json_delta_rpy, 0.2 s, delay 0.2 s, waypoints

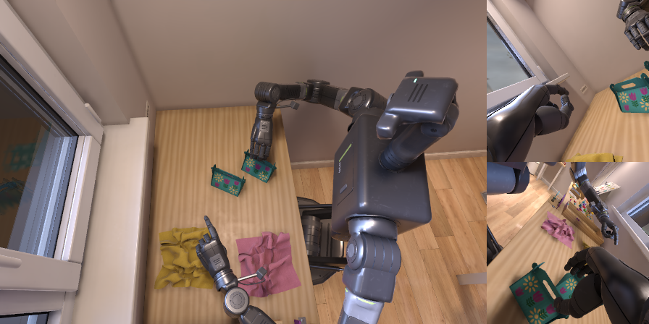R 321 -136 952, 5 16 -99, -14 98 15, 52, tips 15 13 124, 21 80 125, 4 81 125, -12 81 122, -28 92 108. L 441 215 957, 45 -55 -70, -45 54 -71, 0, tips 33 -78 94, 29 -110 122, 5 -40 64, -10 -38 58, -22 -38 55. Base. Camera 329 373 1861, 5 -44 -90, -98 -19 3

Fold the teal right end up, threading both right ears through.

{"right": {"position": {"x": -13.7, "y": -0.5, "z": 56.3}, "rotation": {"roll": 13.3, "pitch": 2.2, "yaw": 1.0}, "grip": 0.55, "thumb": {"thumb_x": 0.1, "thumb_y": 0.6, "thumb_z": 0.6}, "index": {"index_x": 0.0, "index_y": -0.2, "index_z": 0.0}, "middle": {"middle_x": 0.0, "middle_y": 0.5, "middle_z": 0.4}, "ring": {"ring_x": 0.0, "ring_y": 0.2, "ring_z": 0.0}, "little": {"little_x": 0.0, "little_y": -6.2, "little_z": 0.7}}, "left": {"position": {"x": 0.1, "y": 0.2, "z": 0.5}, "rotation": {"roll": 0.1, "pitch": 0.6, "yaw": -0.3}, "index": {"index_x": 0.7, "index_y": 0.3, "index_z": 0.0}, "middle": {"middle_x": 0.0, "middle_y": 0.0, "middle_z": -0.1}, "ring": {"ring_x": 0.0, "ring_y": -0.1, "ring_z": -0.1}, "little": {"little_x": 0.2, "little_y": -0.4, "little_z": 0.0}}, "base": {"forward": -0.3, "left": 0.1, "turn_left": 0.0}}
